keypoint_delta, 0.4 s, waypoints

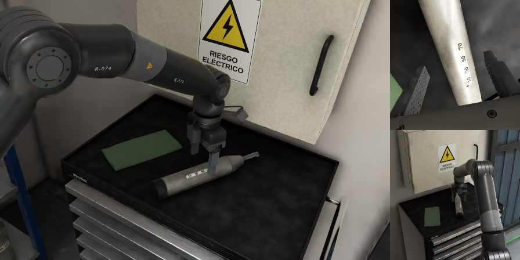R 61 606 701, 0 100 0, 50 0 -87, 76. Camera 686, 4 59 81, 100 -7 0

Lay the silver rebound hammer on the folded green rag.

R497539501501499499501499499
